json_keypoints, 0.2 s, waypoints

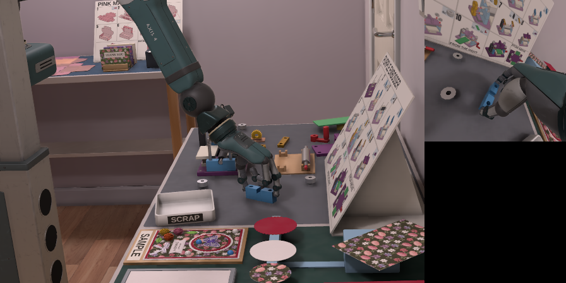R -78 -634 27, 13 -9 -99, -43 -90 2, 43, tips 16 7 125, 15 86 125, 6 43 71. Base. Camera -1498 -868 591, 93 22 -30, 20 -98 -8
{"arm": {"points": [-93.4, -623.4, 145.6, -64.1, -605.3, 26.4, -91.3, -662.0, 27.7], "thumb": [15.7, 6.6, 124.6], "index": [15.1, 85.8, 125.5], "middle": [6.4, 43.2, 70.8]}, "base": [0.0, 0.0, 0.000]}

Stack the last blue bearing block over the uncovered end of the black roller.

{"arm": {"points": [-93.3, -623.4, 145.7, -67.3, -612.1, 26.6, -88.0, -655.3, 27.7], "thumb": [16.5, 31.6, 121.5], "index": [17.0, 60.5, 122.4], "middle": [6.4, 43.2, 66.8]}}
